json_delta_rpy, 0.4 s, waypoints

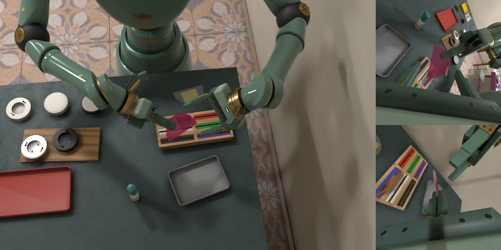R 555 107 161, 19 82 -54, 35 45 82, 0. L 545 177 187, 8 -79 -61, -67 -49 56, 80. Camera 1023 151 1191, -42 0 -91, -2 100 1

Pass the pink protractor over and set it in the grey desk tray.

{"right": {"position": {"x": 0.0, "y": 0.1, "z": 0.1}}, "left": {"position": {"x": 3.4, "y": -42.7, "z": -25.1}, "rotation": {"roll": -0.1, "pitch": -0.6, "yaw": -0.6}, "grip": 0.67}}
